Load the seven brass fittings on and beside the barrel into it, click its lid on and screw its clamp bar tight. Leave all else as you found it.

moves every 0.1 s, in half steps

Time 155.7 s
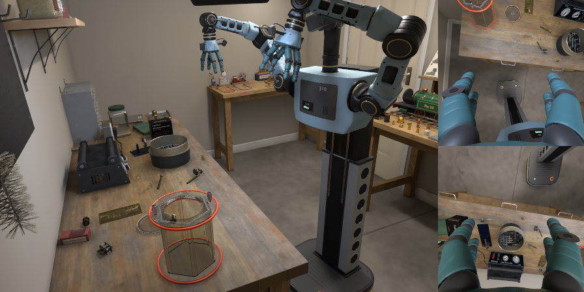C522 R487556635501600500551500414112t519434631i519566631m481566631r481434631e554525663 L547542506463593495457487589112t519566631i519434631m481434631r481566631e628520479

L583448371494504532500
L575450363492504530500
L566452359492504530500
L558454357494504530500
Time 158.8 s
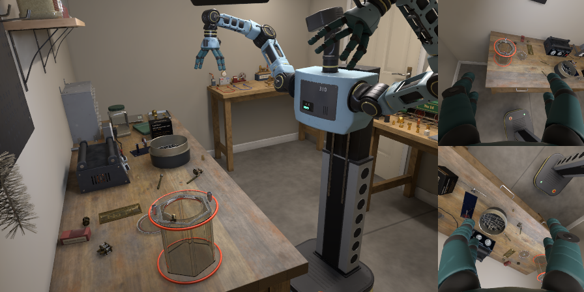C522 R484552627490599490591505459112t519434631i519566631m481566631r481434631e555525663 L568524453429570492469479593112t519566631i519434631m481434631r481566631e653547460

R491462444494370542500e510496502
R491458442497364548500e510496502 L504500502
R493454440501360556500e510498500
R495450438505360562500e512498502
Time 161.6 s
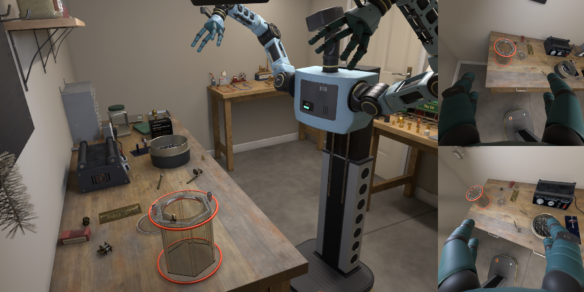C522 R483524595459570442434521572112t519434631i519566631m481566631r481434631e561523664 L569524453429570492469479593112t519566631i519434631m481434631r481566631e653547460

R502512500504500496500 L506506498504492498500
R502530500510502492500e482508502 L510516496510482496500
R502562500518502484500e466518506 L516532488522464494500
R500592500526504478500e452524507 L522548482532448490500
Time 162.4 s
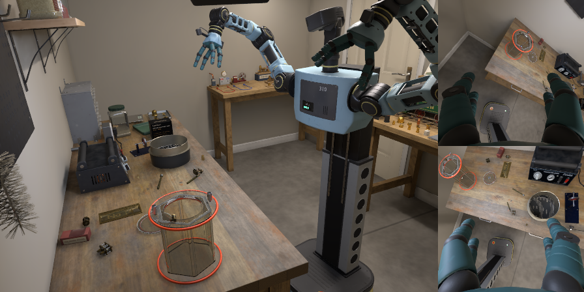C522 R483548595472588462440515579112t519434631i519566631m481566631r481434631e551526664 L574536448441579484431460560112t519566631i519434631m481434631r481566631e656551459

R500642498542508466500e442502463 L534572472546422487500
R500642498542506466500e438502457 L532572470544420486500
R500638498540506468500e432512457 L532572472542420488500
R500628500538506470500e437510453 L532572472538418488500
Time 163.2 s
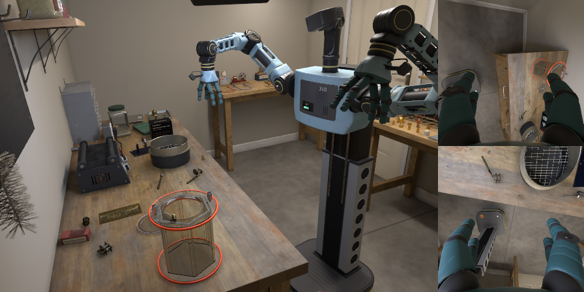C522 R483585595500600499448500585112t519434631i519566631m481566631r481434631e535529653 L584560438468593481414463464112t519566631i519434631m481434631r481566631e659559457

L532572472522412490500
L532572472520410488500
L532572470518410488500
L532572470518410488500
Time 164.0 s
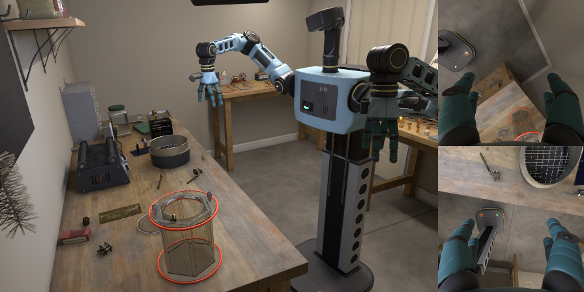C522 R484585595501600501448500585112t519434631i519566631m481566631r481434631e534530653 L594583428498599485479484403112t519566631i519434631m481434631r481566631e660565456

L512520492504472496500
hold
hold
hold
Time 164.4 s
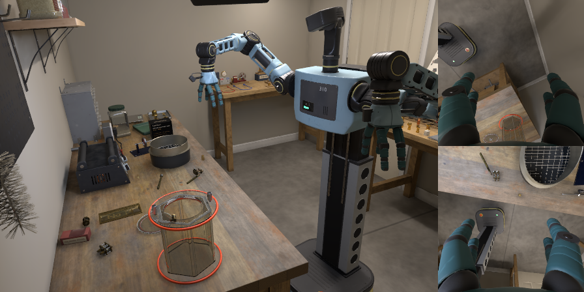C522 R484585595501600500448500585112t519434631i519566631m481566631r481434631e534530653 L596586427501599486491487401112t519566631i519434631m481434631r481566631e660566456

hold
hold
hold
L500498504
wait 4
B501500498
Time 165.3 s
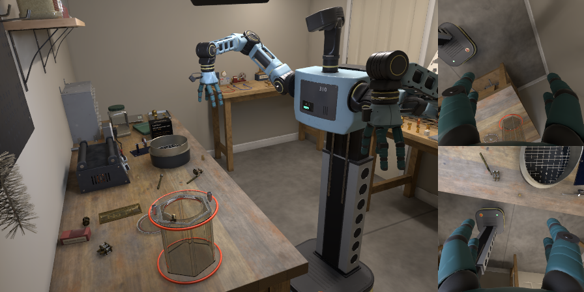C522 R484585595501600501448500585112t519434631i519566631m481566631r481434631e534530653 L595586427501599486491486401112t519566631i519434631m481434631r481566631e660565456

B502501494
B504501486
B507502478
B510502470
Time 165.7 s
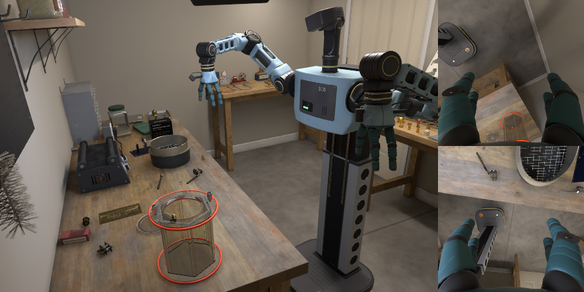C522 R484585597500600501450500587112t519434631i519566631m481566631r481434631e535530654 L591586427501599486488486402112t519566631i519434631m481434631r481566631e654565454

R498500502 B512503464
B514504456
B516505450
B518505443
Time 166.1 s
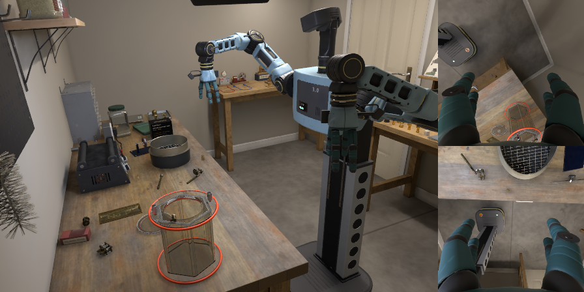C522 R482585609501600500460500592112t519434631i519566631m481566631r481434631e541530660 L570586428499599486478487403112t519566631i519434631m481434631r481566631e635565446

B520505438
B522505432
B523505427
B524505423
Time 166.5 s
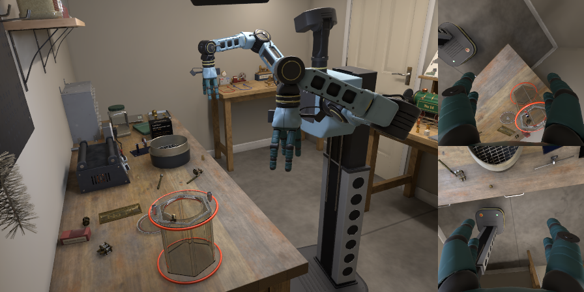C522 R484585630501600500480500598112t519434631i519566631m481566631r481434631e551530667 L533586434496599487458487410112t519566631i519434631m481434631r481566631e603565440

B526506420
B527506417
B528506414
B528506412
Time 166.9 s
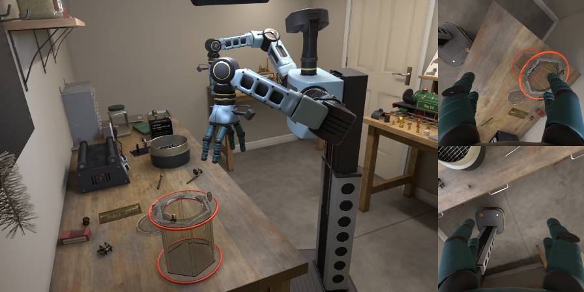C522 R491585653501600500503500600112t519434631i519566631m481566631r481434631e565530674 L493586452493599488438487423112t519566631i519434631m481434631r481566631e562565441

B529506411
B529506410
B529506411
B528507412
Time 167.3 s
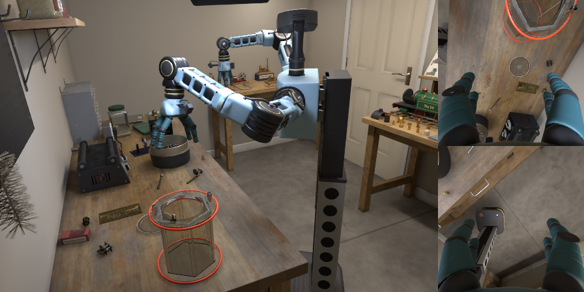C522 R505585676501600500529500596112t519434631i519566631m481566631r481434631e581530677 L455586481491599490420487441112t519566631i519434631m481434631r481566631e520565452

B527506414
B527506416
B526506419
B525506422
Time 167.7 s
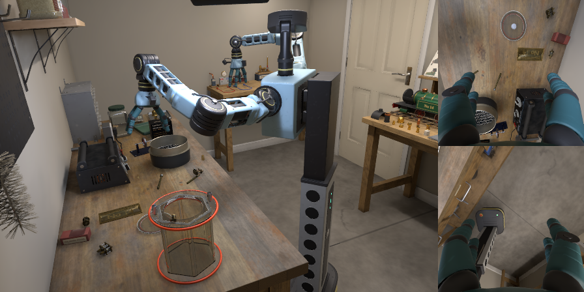C522 R523585693501600500551500586112t519434631i519566631m481566631r481434631e597530676 L428586515489599493409487462112t519566631i519434631m481434631r481566631e484565472

B523505427
B522505432
B520505437
B519505442
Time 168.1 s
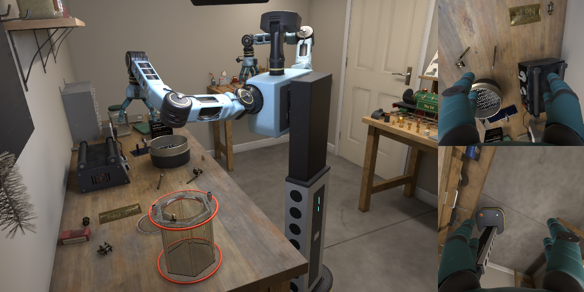C522 R540585704501600500567500574112t519434631i519566631m481566631r481434631e610530672 L412586549487599495403487480112t519566631i519434631m481434631r481566631e458565495

B516504448
B514504455
B512503462
B510503470
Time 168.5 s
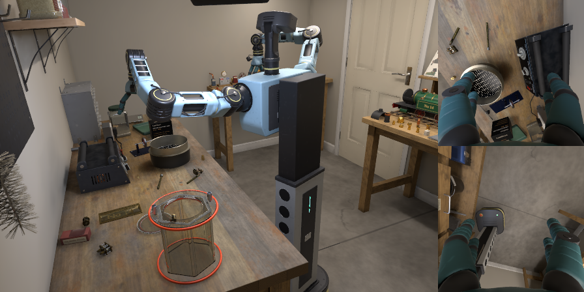C522 R553585709501600500576500565112t519434631i519566631m481566631r481434631e618530668 L405586572487599497401487494112t519566631i519434631m481434631r481566631e444566513

B507502477
B505501485
B503500492
hold
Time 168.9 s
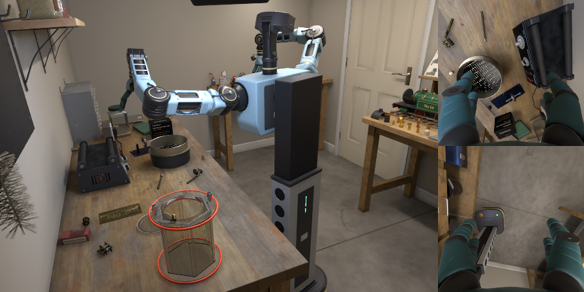C522 R558585711501600500579500561112t519434631i519566631m481566631r481434631e621530667 L403586581487599497401487499112t519566631i519434631m481434631r481566631e439566520

hold
hold
hold
hold
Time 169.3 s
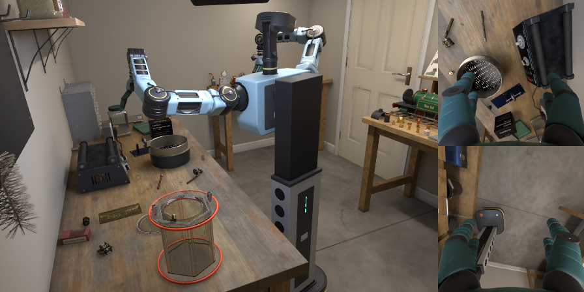C522 R558585710501600500579500561112t519434631i519566631m481566631r481434631e621530667 L404586581486599497401486499112t519566631i519434631m481434631r481566631e439565520

hold
L494506488504498516500t500492500i500508500m500508500r500492500
L484516472508496532500t500488500i500512500m500512500r500488500
L467534442510494544500t500489500i500512500m500512500r500488500
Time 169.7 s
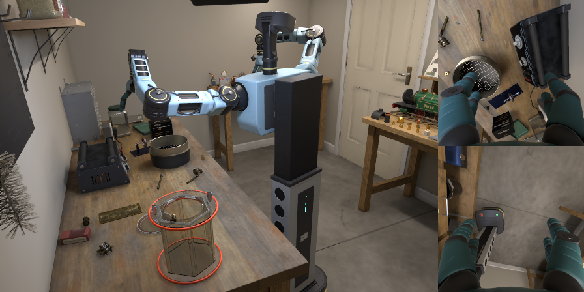C522 R558585711501600499579500561112t519434631i519566631m481566631r481434631e621530667 L402587580480598499402480498102t519559631i519440631m481440631r481560631e440568518

L449550413509492548500t500489500i500511500m500511500r500489500
L437564389506488546500t500489500i500511500m500511500r500489500
L433572375502486544500t500489500i500511500m500511500r500489500e573614433
L435576365496484540500t500489500i500511500m500511500r500489500e583606439
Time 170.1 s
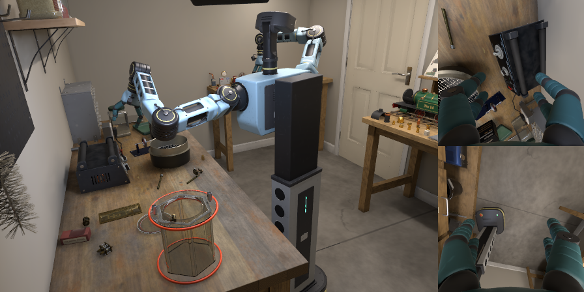C522 R558585710500600499579500561112t519434631i519566631m481566631r481434631e621530667 L394594568459591502409459492079t519547631i519452631m481452631r481548631e449584507

L442576361492484536500t500489500i500511500m500511500r500489500e589594447
L448576359488484528500t500489500i500511500m500511500r500489500e589576453
L454576357488484522500t500489500i500511500m500511500r500489500e584560461
L460576358488482514500t500495500i500510500m500510500r500490500e574544469
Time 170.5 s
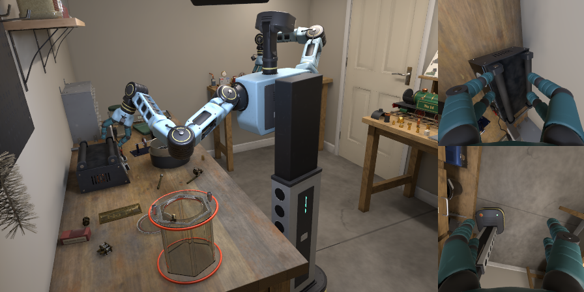C522 R558585711500600499579500561112t519434631i519566631m481566631r481434631e621530667 L383607544442581494420442486049t519532631i519466632m481466632r481534632e462598499

L464576358490482506500t500496500i500505500m500505500r500495500e564534475
L470576360492482498500i500503499m500503499r500497499e550522483
L474576360494484490500t500492498i500508498m500508498r500492498e536514488
L477576362496484482500t500499500i500502500m500502500r500498500e520504492
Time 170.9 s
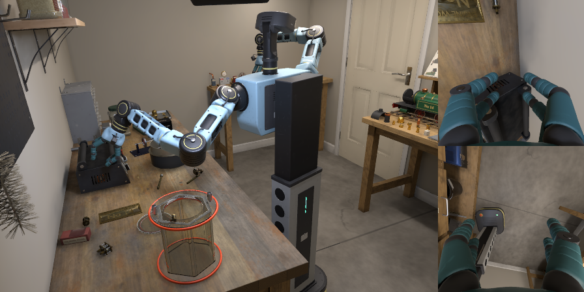C522 R558585710501600500579500561112t519434631i519566631m481566631r481434631e621530667 L377619521443580485422441481038t519526631i519473631m481473631r481527631e471603495

L481576366500484476500e504498496
L485576370504484470500e490490500
L485574374508484466500t500501500i500499500m500499500r500501500e472482506
L489572380512486460500e454474513
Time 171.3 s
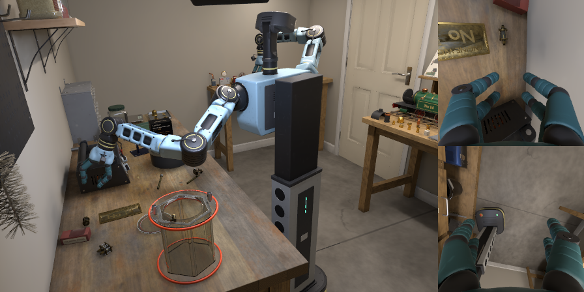C522 R558585710501600500579500561112t519434631i519566631m481566631r481434631e621530667 L374632500457588482416453474037t519527631i519473631m481473631r481527631e471602495

L489566390516486458500e436462521
L493554412520490456500e420456533
L495536436520492456500
L498518464516496468500
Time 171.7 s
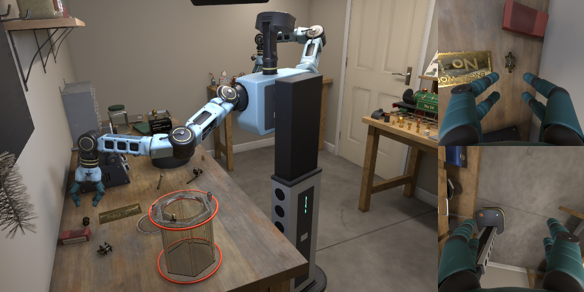C522 R558585710501600500579500561112t519434631i519566631m481566631r481434631e621530667 L373642485480597490409478465038t519527631i519473631m481473631r481527631e460596500

hold
hold
hold
hold
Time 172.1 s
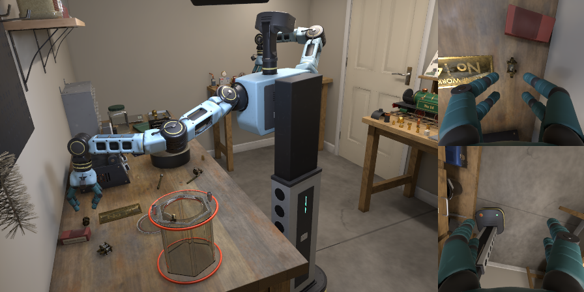C522 R558585710501600500579500561112t519434631i519566631m481566631r481434631e621530667 L373643483488599493408486464038t519527631i519473631m481473631r481527631e455592502

hold
L500508500
L498520498
L496542498
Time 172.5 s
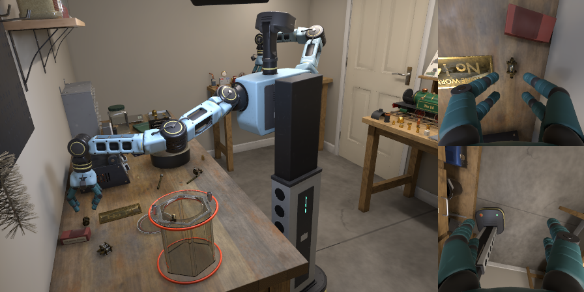C522 R558585710501600500579500561112t519434631i519566631m481566631r481434631e621530667 L373644483488599493408486464038t519527631i519473631m481473631r481527631e454592503

L492556498500502500500
L492558496
L494548496
L498534496
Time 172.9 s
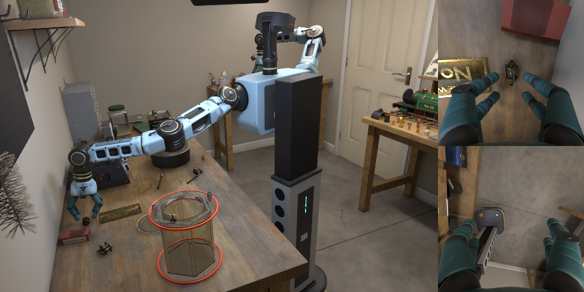C522 R558585710501600500579500561112t519434631i519566631m481566631r481434631e621530667 L371653483488599493407487465038t519527631i519473631m481473631r481527631e451592506

L500522498
hold
hold
hold
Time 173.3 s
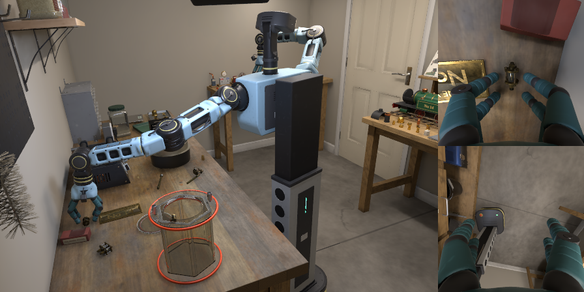C522 R558585711500600500579500561112t519434631i519566631m481566631r481434631e621530667 L371656483488599493407486465038t519527631i519473631m481474631r481527631e451592507

L500504498t500495500i500505500m500504501r500495500
hold
Lt500495500r500495500
Lt500495500i500505500m500505500r500495500
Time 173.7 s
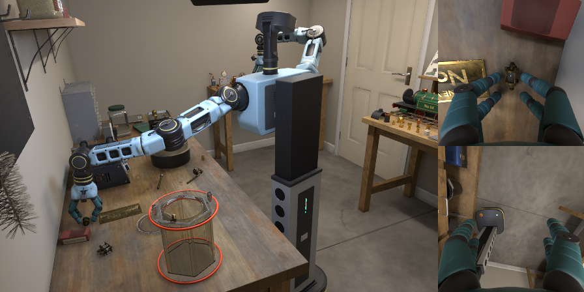C522 R558585711500600500579500561112t519434631i519566631m481566631r481434631e621530667 L371656483488599494407487465030t519523631i519477631m481475631r481523631e450592507

Lt500495500i500505500m500505500r500495500
Lt500495500i500505500m500505500r500495500
Lt500495500i500505500m500505500r500495500
Lt500495500i500505500m500504500r500495500
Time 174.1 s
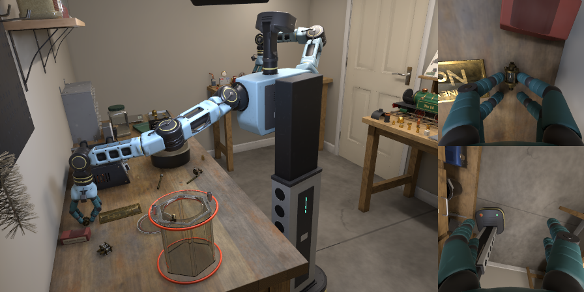C522 R558585711501600500579500561112t519434631i519566631m481566631r481434631e621530667 L371656483488599494407487465017t519516631i519483631m481480631r481517631e450592507

Lt500495500i500505500m500504500r500495500
Lt500495500i500505500m500504500r500495500
Lt500499500i500500501r500495500
Li500499500m500504501r500495500
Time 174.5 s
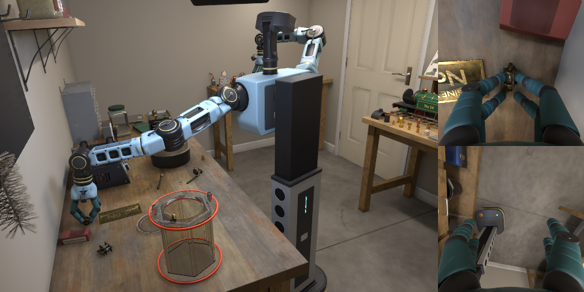C522 R558585711501600500579500561112t519434631i519566631m481566631r481434631e621530667 L371656483488599493407486465011t519513632i519486632m481484631r481511631e450592507

Lr500495500
Lm500504500r500495500
Lm500505500r500495500
Lm500505500r500497500
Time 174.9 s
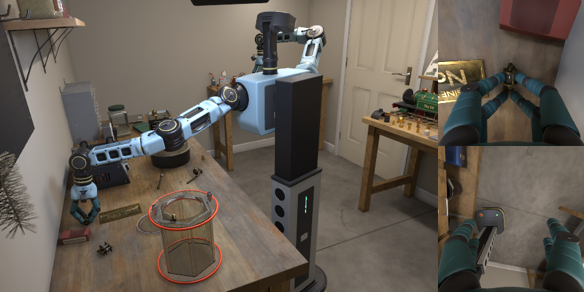C522 R558585711501600500579500561112t519434631i519566631m481566631r481434631e621530667 L371656483488599493407486465012t519513632i519485631m481488631r481506631e450592507

Lm500505500
Lm500505500
Lm500505500
Lt500494498i500508498m500507497r500492497
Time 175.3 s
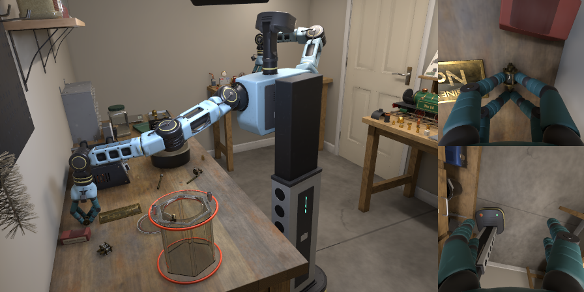C522 R558585711501600500579500561112t519434631i519566631m481566631r481434631e621530667 L371656483488599493407486465012t519513632i519485631m481492632r481506632e450592507

Lt500489496i500515494m500513493r500485492
Lt500486494i500520491m500518490r500480489
Lt500488494
L502496500t500488494m500518490r500480489
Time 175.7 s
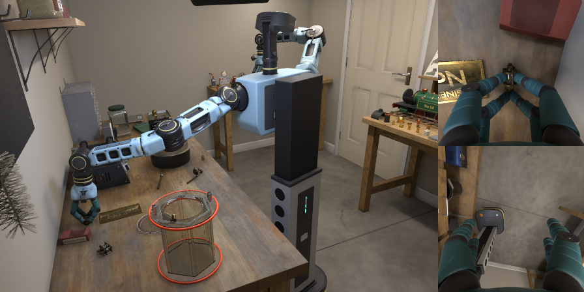C522 R558585711501600500579500561112t519434631i519566631m481566631r481434631e621530667 L371656483488599493407486465008t519510630i519486631m481493631r481504631e450592507

L502488500
L502466500t500488495
L502446498
L504438500
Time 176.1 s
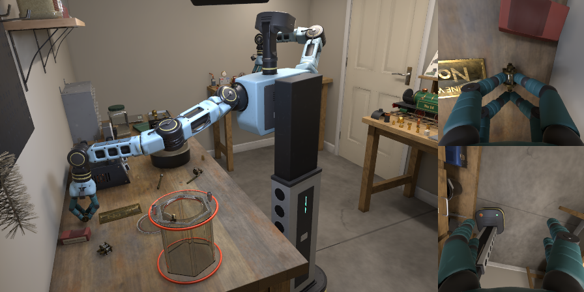C522 R558585710501600500579500561112t519434631i519566631m481566631r481434631e621530667 L370651483488599493407486465008t519510630i519486631m481493631r481504631e451591506

L504442500e506494494
L504460500e504500498
Le502504502
hold
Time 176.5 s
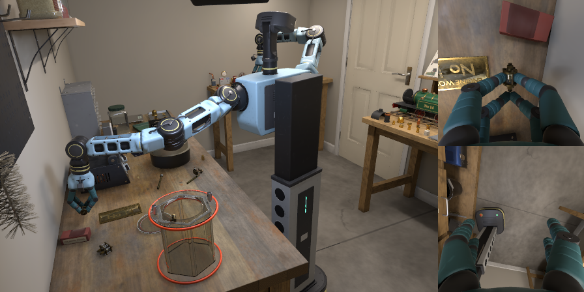C522 R558585710501600500579500561112t519434631i519566631m481566631r481434631e621530667 L371645483488599493407486465008t519510630i519486631m481493631r481504631e452590505

hold
hold
hold
L502488510
L502476526
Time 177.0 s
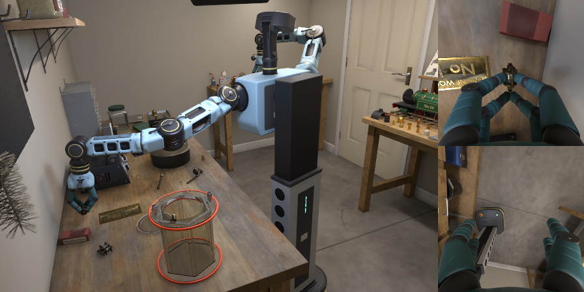C522 R558585710501600500579500561112t519434631i519566631m481566631r481434631e621530667 L371645483488599493407486465008t519510630i519486631m481493631r481504631e452591505

L501454552502502498500
L501434576502502496500
L503418598504502494500
L507410610504502492500
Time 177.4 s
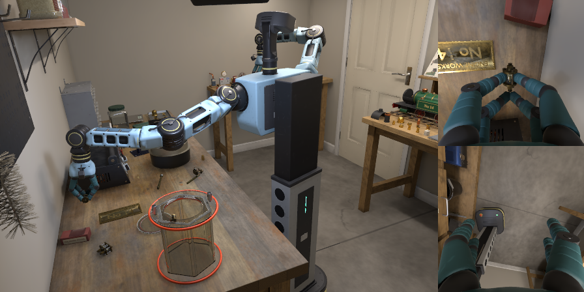C522 R558585710501600500579500561112t519434631i519566631m481566631r481434631e621530667 L370637493489599494407488465008t519510630i519486631m481493631r481504631e452589504

L511404618504502492500i500520491
L515404622504502492500
L517402626506502492500
L523404626506504492500
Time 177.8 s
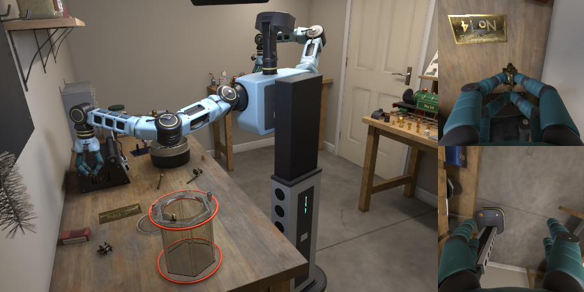C522 R558585710501600500579500561112t519434631i519566631m481566631r481434631e621530667 L372622512493600496406492466008t519510630i519486631m481493631r481504631e450585506

L527402628506504492500
L533404628504504492500
L537406626504502492500
L539412616504502492500
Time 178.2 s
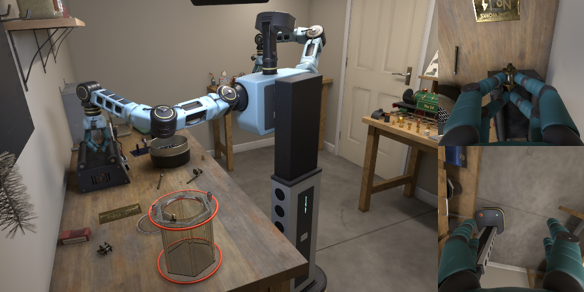C522 R558585710501600500579500561112t519434631i519566631m481566631r481434631e621530667 L376607532497600498406496468008t519510630i519486631m481493631r481504631e445579510

L533428592
L525448564
L518468538504500496500
L510484520
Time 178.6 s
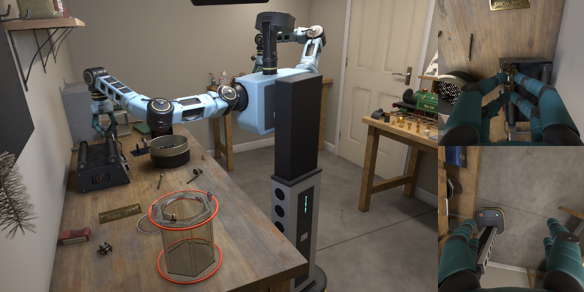C522 R558585711501600500579500561112t519434631i519566631m481566631r481434631e621530667 L380598545499600499405499468008t519510630i519486631m481493631r481504631e443574513

L506492508
hold
hold
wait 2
B500499502
